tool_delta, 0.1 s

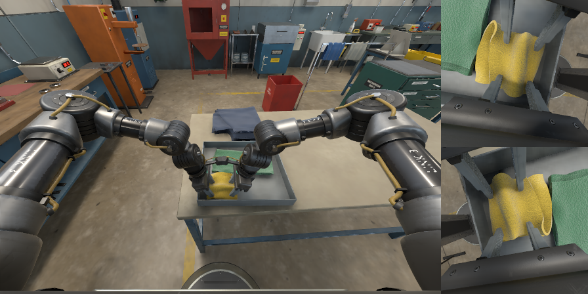R 48 551 314, -32 95 0, 1 0 100, 49. L -38 551 313, 33 94 0, 0 0 -100, 50. Base. Head 0 45. Camera 1404, 0 71 71, 100 0 0

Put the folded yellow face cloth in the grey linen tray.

R500500500500500500501 L500500500500500499501 B500500500
